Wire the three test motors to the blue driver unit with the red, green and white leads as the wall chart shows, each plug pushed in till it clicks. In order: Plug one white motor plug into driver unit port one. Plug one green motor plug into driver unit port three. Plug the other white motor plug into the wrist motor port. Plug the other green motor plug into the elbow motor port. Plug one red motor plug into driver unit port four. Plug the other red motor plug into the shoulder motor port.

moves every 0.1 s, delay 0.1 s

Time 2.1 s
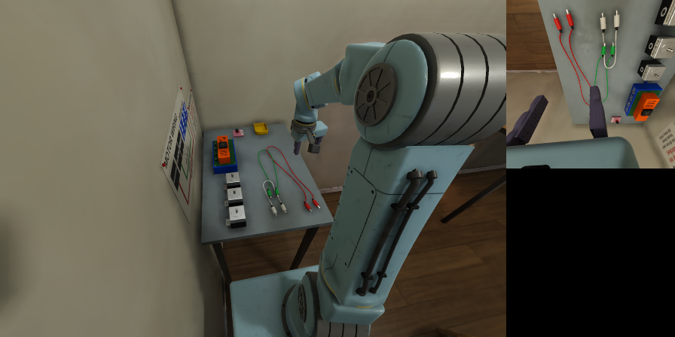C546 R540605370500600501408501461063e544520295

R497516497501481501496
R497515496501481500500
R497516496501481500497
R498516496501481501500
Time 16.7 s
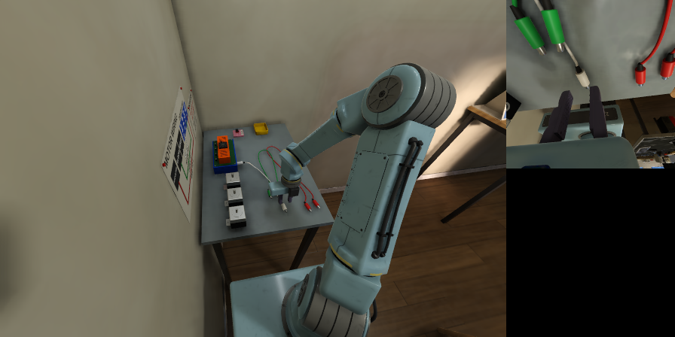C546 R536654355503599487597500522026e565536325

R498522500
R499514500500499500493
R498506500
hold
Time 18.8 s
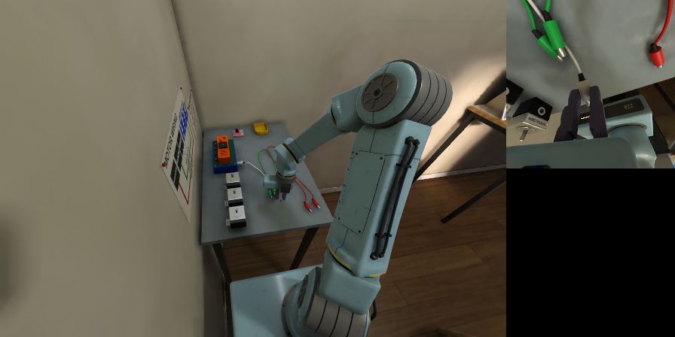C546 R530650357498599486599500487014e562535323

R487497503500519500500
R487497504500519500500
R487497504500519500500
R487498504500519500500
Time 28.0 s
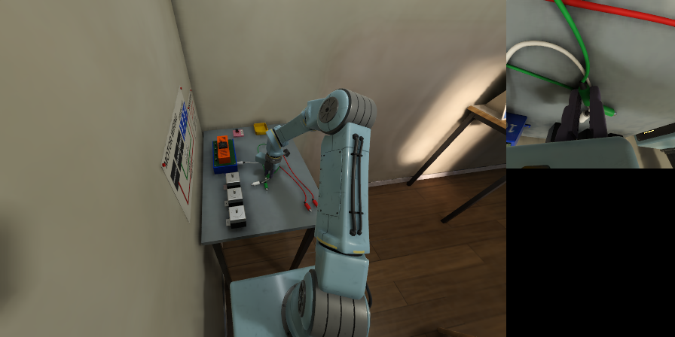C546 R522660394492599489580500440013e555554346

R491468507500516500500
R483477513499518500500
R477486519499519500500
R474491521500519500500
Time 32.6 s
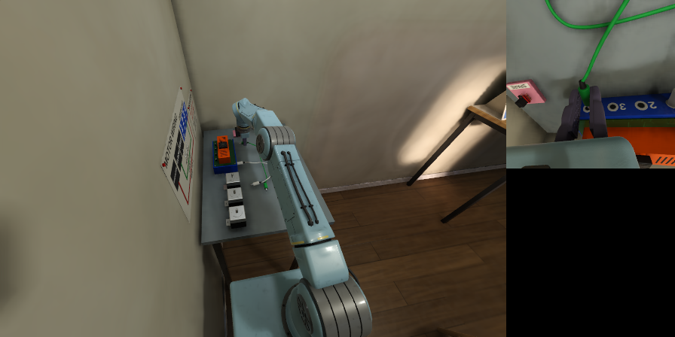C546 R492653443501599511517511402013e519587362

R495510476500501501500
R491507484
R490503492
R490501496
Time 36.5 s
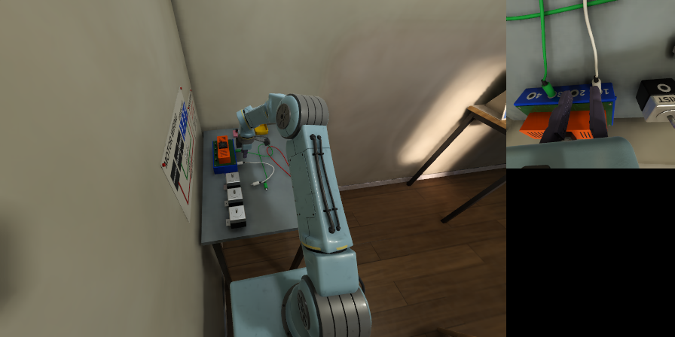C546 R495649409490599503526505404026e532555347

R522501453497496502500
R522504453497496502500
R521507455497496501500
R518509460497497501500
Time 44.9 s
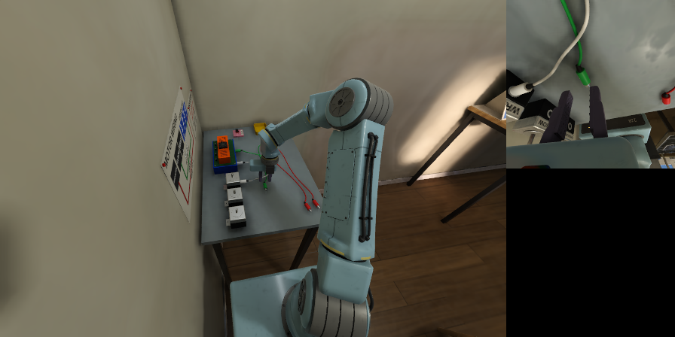C546 R519654381500599486600500504026e556548341

R498522501
R498515500501499500493
hold
R499501500500500500500
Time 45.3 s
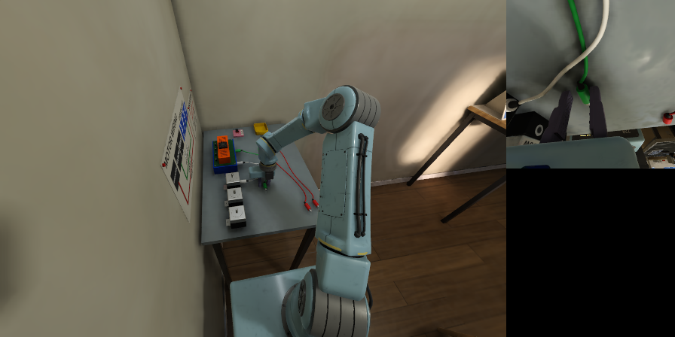C546 R518663382502599486599500513020e555554346

hold
R499500500500500500481
hold
hold
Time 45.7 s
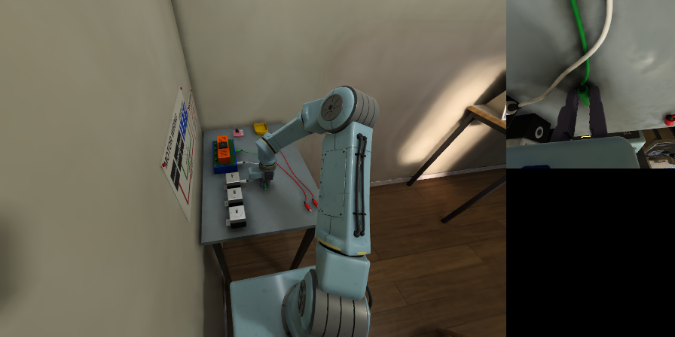C546 R518663382502599486599500513014e555554346

hold
hold
hold
hold
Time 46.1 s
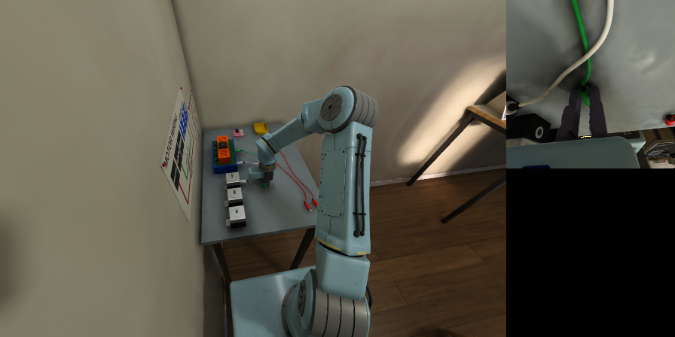C546 R517663382502599486599500514013e555554346

hold
R500491500500507500500
R499483499500513500500
R498483498500517500500
R496488497500518500500
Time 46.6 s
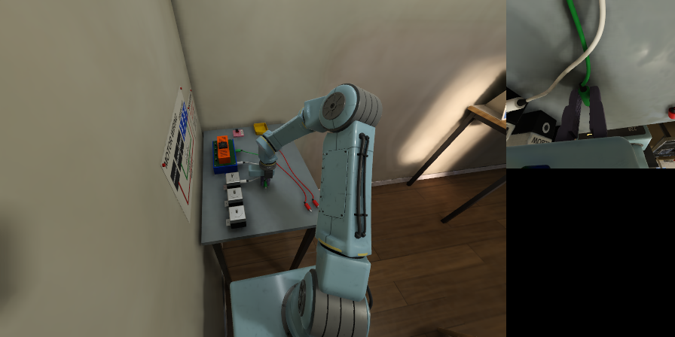C546 R517659382501599486600500504013e555551344

R495493496499519500500
R494495495499519500500
R494497495500519500500
R493498495500518500500
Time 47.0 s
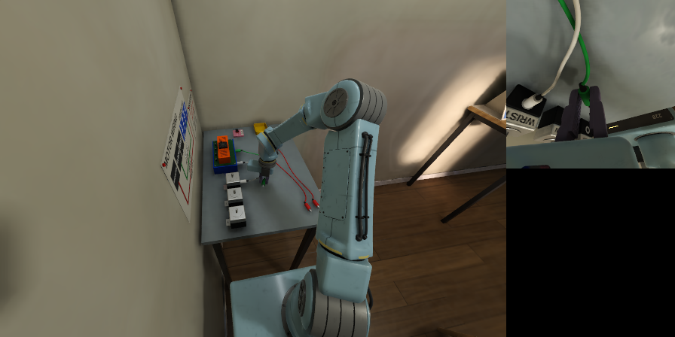C546 R515655380496599486596500472013e553547340

R493499495500518500500
R493499495500519500500
R493499495500519500500
R494499495500519500500
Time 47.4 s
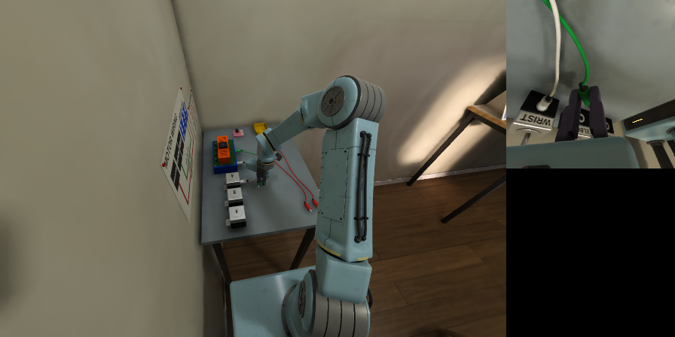C546 R512655378493599488586500449013e551546339

R494499495500518500500
R493499495500519500500
R493500495500519500500
R494500495500518500500
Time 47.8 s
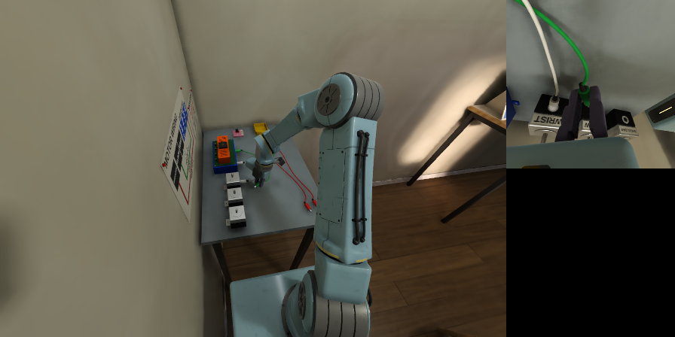C546 R509654376490599490568500427013e548543337

R493499495500518500500
R493499495500519500500
R493499495500519500500
R494499496500519500500
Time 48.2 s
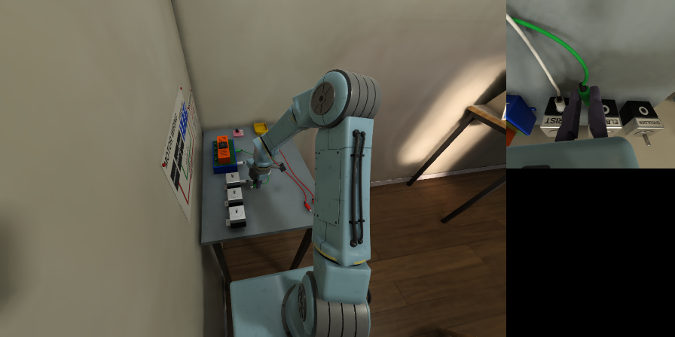C546 R507654373487599493545500411013e544541334

R494499496500518500500
R495499495500516500500
R497499497500509500500
R499500499500503500500
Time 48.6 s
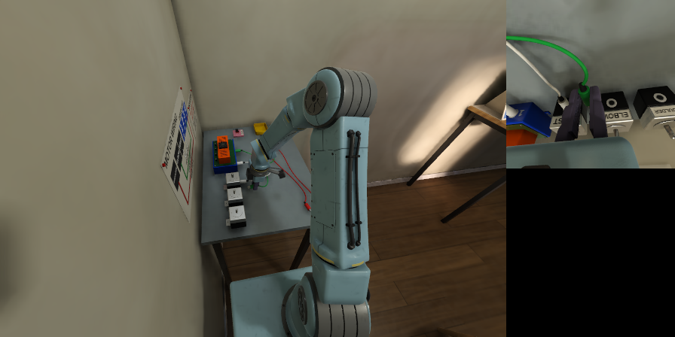C546 R504654371486599497520500402013e540539331

hold
hold
R500505487500500499500
R499511475
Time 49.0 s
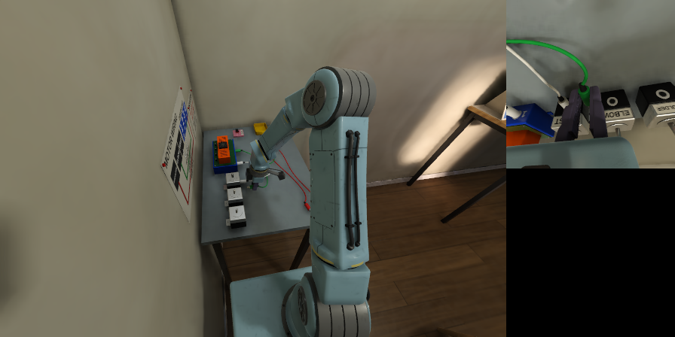C546 R504654371486599498517500401013e539539331

R495510475
R492506484500501500500
R490503492
R489501496
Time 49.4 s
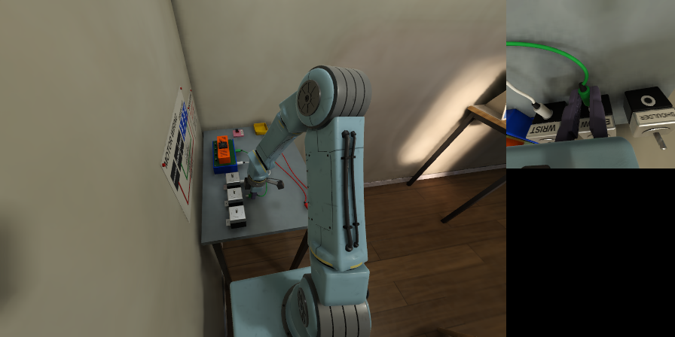C546 R501658362487599498516500401013e535538330

R490501498
R491500499
R490500498
R489500498
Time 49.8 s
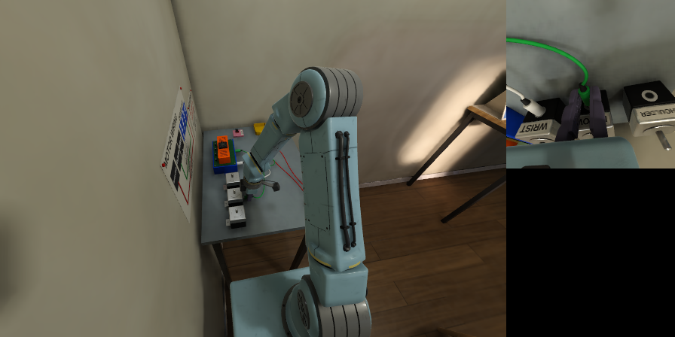C546 R498658361487599498516500401013e533538329

R491500498
R493500499
R499500500
R502500500
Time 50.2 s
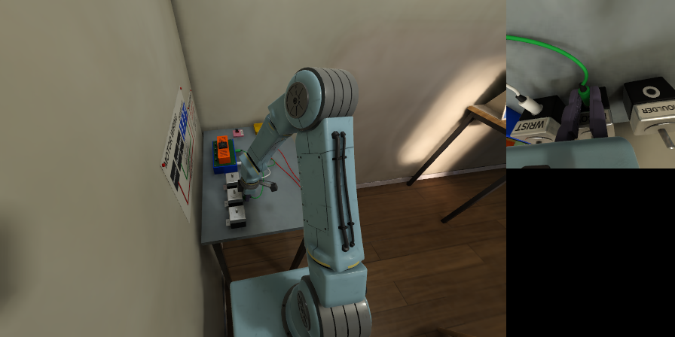C546 R496658361487599498516500401013e531538329

R503500500
hold
hold
R502500500500500500513
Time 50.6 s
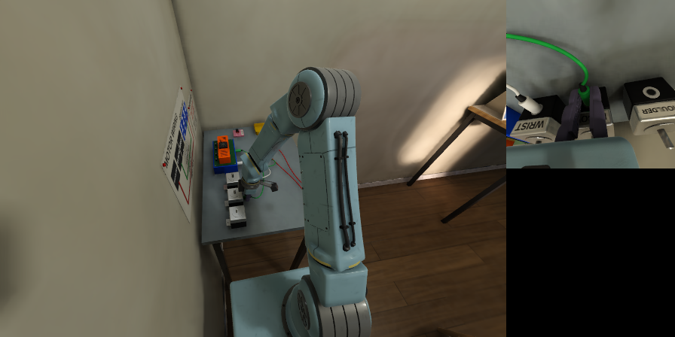C546 R497658361486599498516500401013e533538330

hold
hold
hold
hold
hold
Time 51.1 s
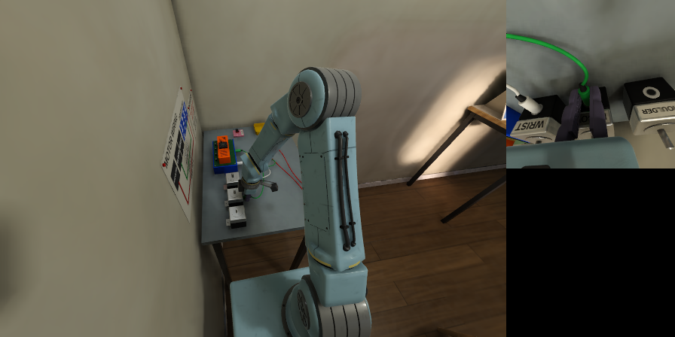C546 R497658361486599498516500401013e533538330

hold
hold
R502492499500496499500
R503479497500490500500
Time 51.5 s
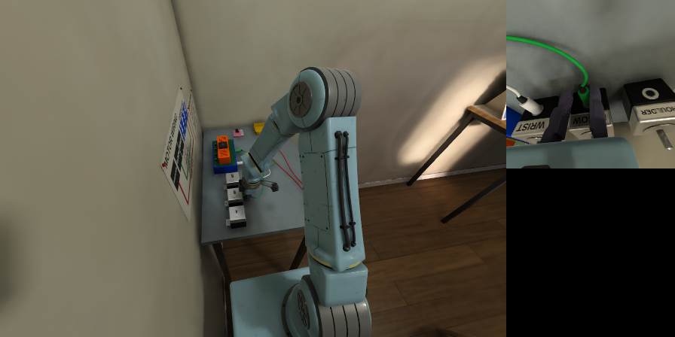C546 R497658361486599498516500401026e533538330

R508475496500485500500
R516483497500483500500
R522492498500482500500
R526497498500482500500
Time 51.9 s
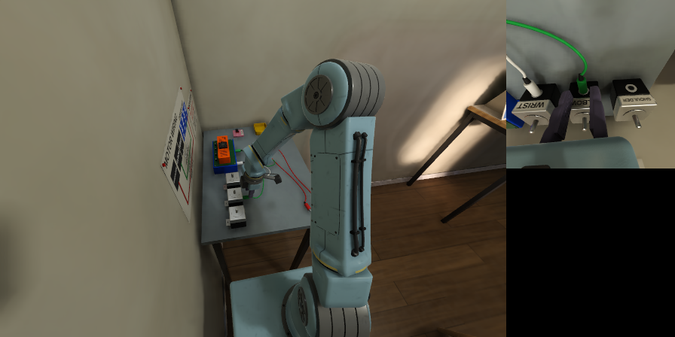C546 R502650359488599495538500408026e541533324

R526499498500481500500
R526499498499481500500e517500498
R526500499499482500500
R527500498500482500500
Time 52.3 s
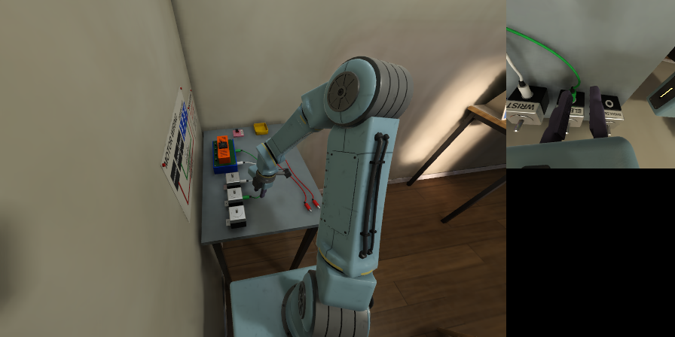C546 R513649359489599491563500422026e549533323

R527499498500482500500
R527499498500482500500
R526500499500482500500
R527500498500482500500
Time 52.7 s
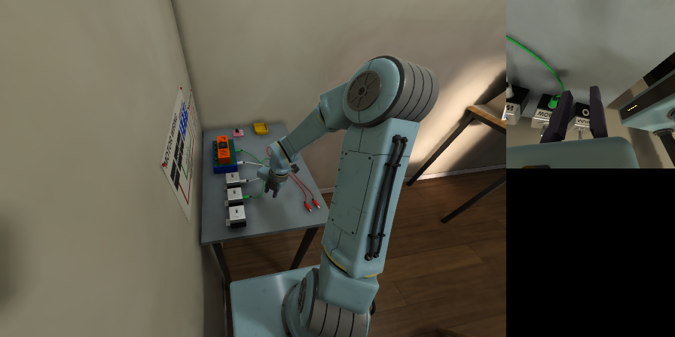C546 R525649358492599489581500442026e558533322

R527499498500482500500
R527500498500482500500
R526501499500482500500
R527501499500482500500
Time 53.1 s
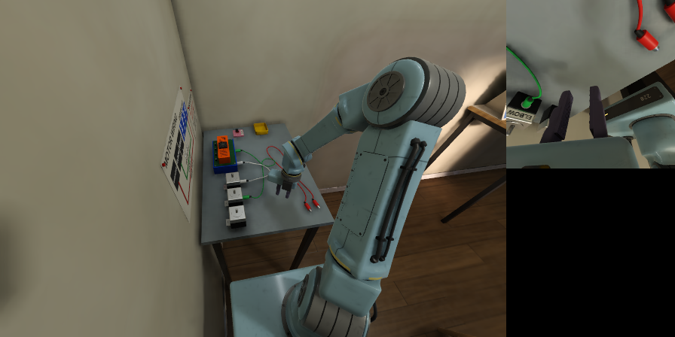C546 R537648357495599487594500467026e565533320

R527502499500482500500
R527503498500482500500
R527505498500482499500
R527506498500482499500e521506498
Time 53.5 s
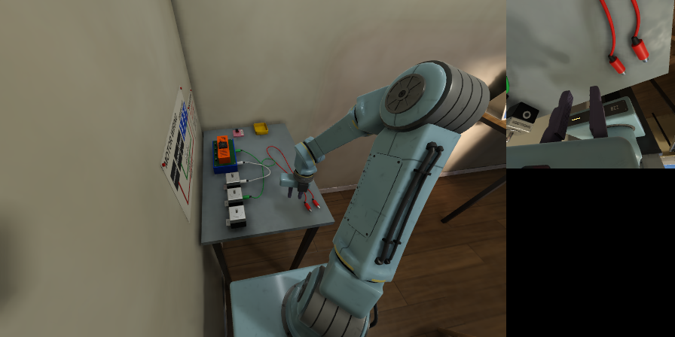C546 R547649357498599486599501490026e570534318

R526506499500483500500e526509498
R524506500500485500500e528510498
R517505500500488500500e522509498
R508503500e511505499
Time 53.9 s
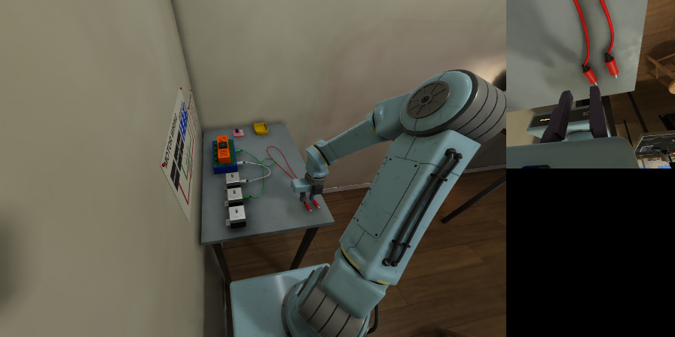C546 R559652356502599486598500518026e583538317

Re502501499
hold
hold
R499505500500495500500e507506504
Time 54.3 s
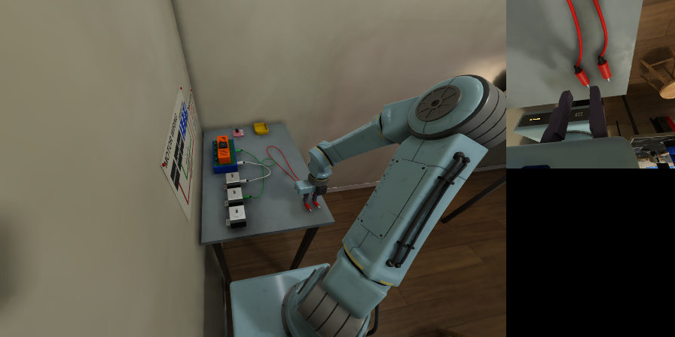C546 R560653356503599487598500521026e583539317

R497510500500489500500e512511508
R497515500500488500500e509513512
R497518500500489500500e504512514
R498518500e502511514
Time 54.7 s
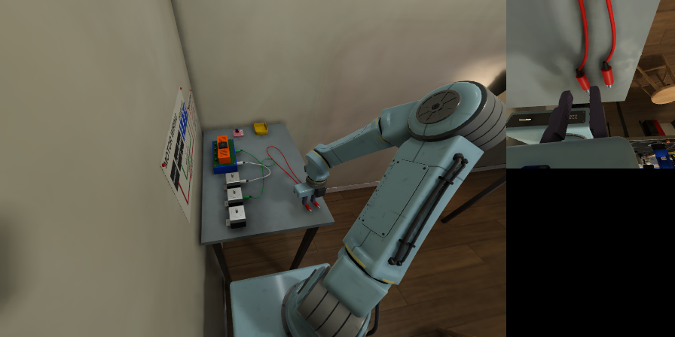C546 R559656356504599487595500532026e586542320

R499516499500498500493e501510512
R499509499e500506507
R498503499
hold
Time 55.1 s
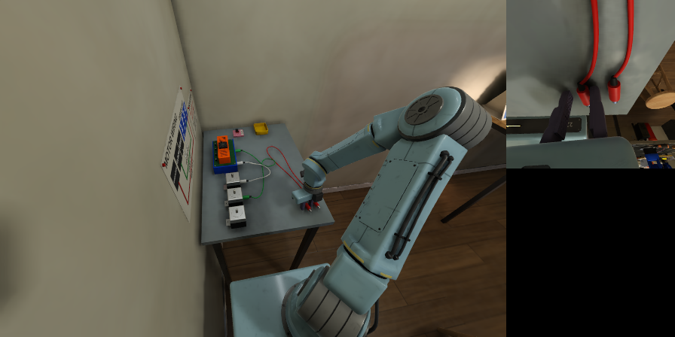C546 R559663356505599487593500538026e587546325

hold
hold
R500500500500500500481
hold
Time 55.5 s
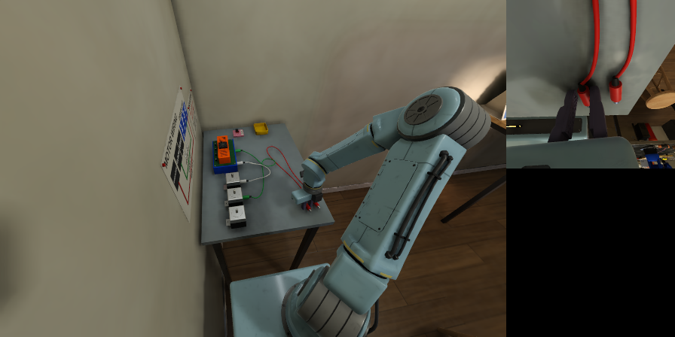C546 R559663356505599487593500538017e587546325

hold
hold
hold
hold
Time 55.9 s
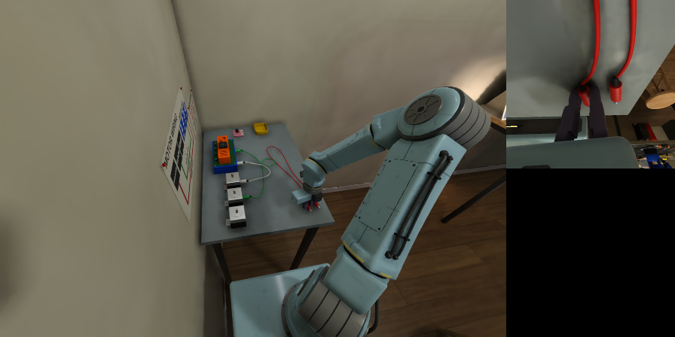C546 R559663356505599487593500538013e587546325

hold
hold
R499484500500507500500
R497469502500513501500
R491470508499517502500
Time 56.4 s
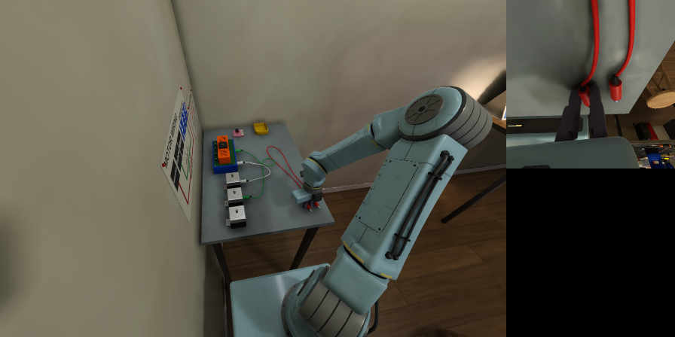C546 R558661355505599487594500534013e586545323

R485481516499518502500
R478490523499519502500
R475495526500519502500
R474498528500519502500
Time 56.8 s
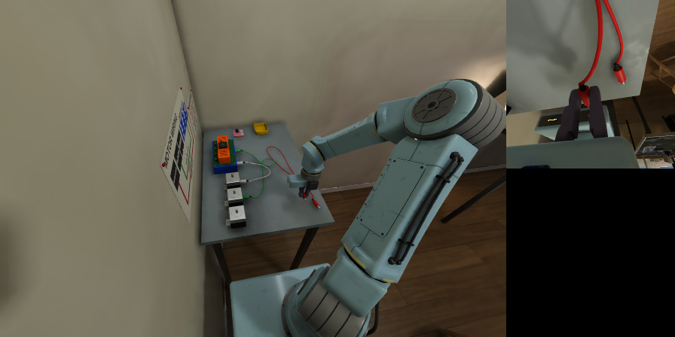C546 R551651363497599486600503504013e583543323

R474498527500518502500
R474498527500518502500
R475498527501518502500
R474498528501519502500
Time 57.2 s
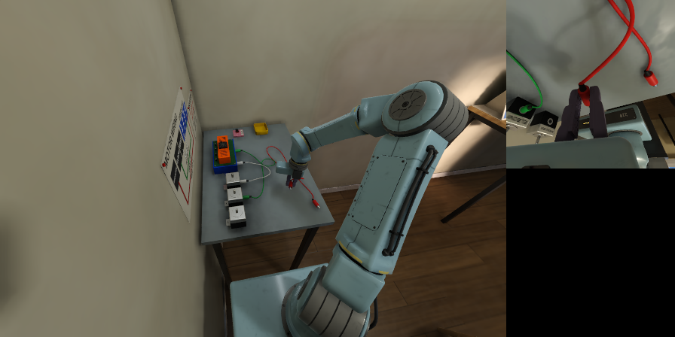C546 R541650374492599487598506480013e579545329

R474497528501519502500
R474497528501518502500
R475497527501518501500
R475497527501518501500
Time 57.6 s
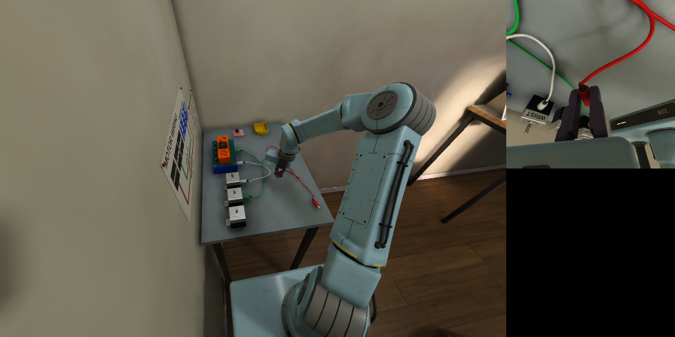C546 R530649386486599491588508453013e573549336

R474498528502518502500
R475498528502519502500
R475497528502519501500
R475497528501518501500
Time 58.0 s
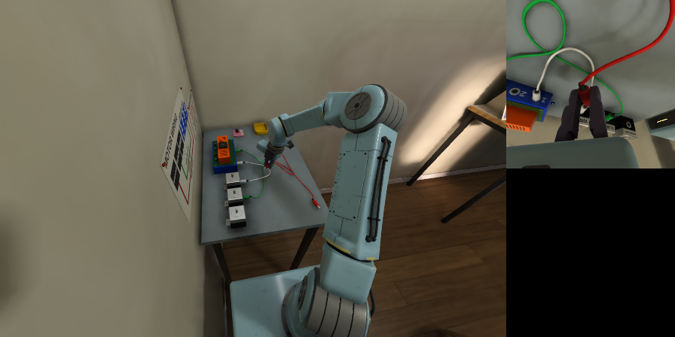C546 R517648400482598498569511428013e562553343

R475499528501518501500
R475500528502519501500
R475502527502518501500
R475505528502518501500
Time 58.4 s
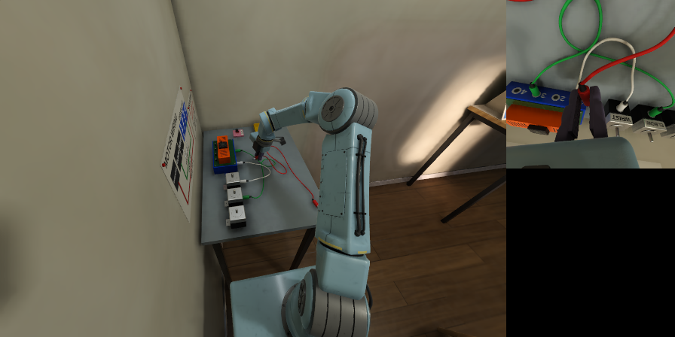C546 R508647410481598504549513414013e554556347

R475508529502519500500
R477510526502517500500
R480511522502515500500
R489507514502509500500
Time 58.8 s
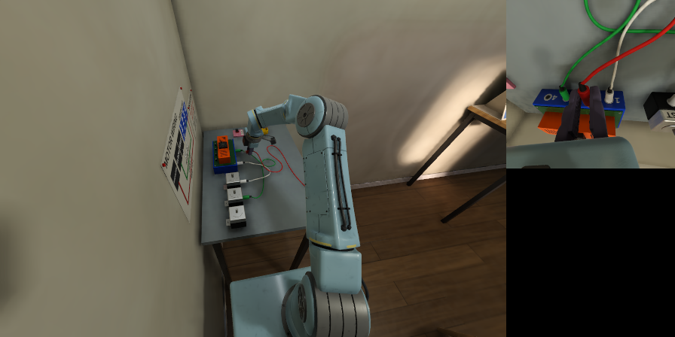C546 R496651423483598512522516404013e540564354

R496502505
hold
hold
R498501514
